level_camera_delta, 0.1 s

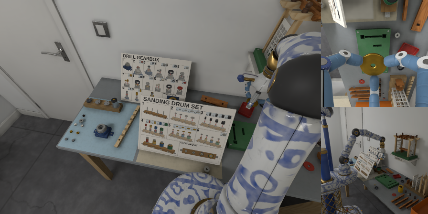R 393 501 430, 2 100 0, 69 -1 73, 40, tips 0 -30 133, 23 13 132, -24 13 132. Base. Camera 781, 0 78 63, 100 0 0

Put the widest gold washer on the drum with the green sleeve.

R462502538501491501485t500503498i497498498m503498499 B500500500
